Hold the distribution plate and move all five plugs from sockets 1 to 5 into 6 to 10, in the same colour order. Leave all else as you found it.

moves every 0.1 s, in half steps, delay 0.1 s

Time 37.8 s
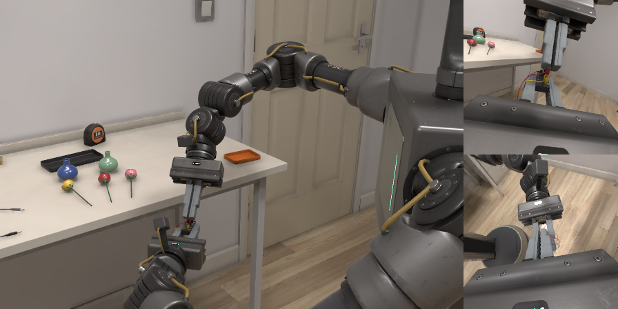C520 R479632497486571430402500519003e536565584 L479641506519500598598500481020e502637385

hold
hold
R500502500
R500504500
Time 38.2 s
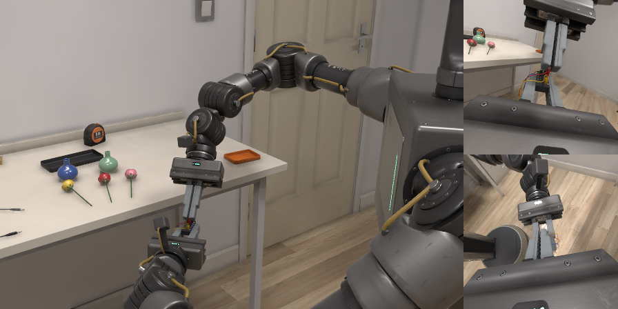C520 R479632497486571430402500519003e536565584 L479641506519500598598500481020e502637385

R500508500
R500512500
R500520500
R500526500
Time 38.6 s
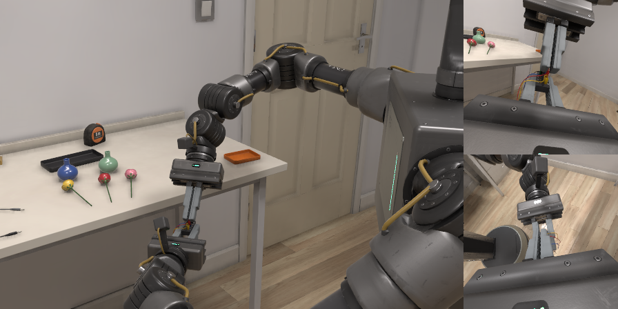C520 R479633497486570430402500519003e536566584 L479642506519500598598500481020e502637385

R500522500
hold
R502498501
R502492501
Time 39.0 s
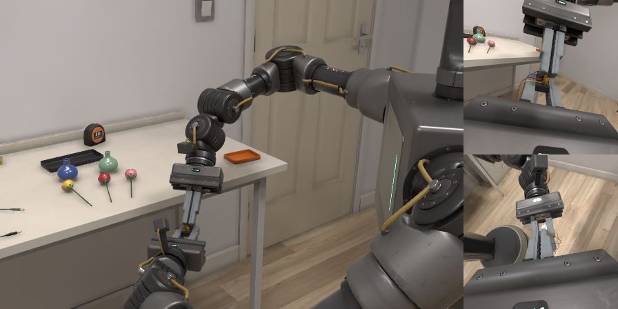C520 R479635497487570430402500519003e536567584 L479642506519500598598500481020e502637385

R500494500
R500502500
hold
hold
